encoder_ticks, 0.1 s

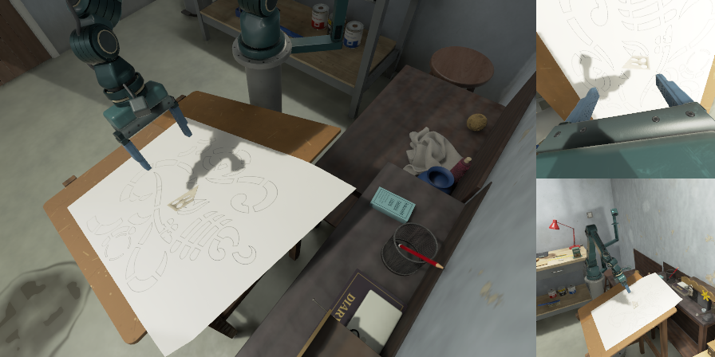R joints 40 28 102 -26 45 -66, 413 -222 986, 22 22 -95, 71 -71 0, 100. Camera 819 -18 1478, -53 0 -85, 8 100 -5
2501,2369,3208,1754,2559,1299,100

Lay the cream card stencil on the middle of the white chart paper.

done
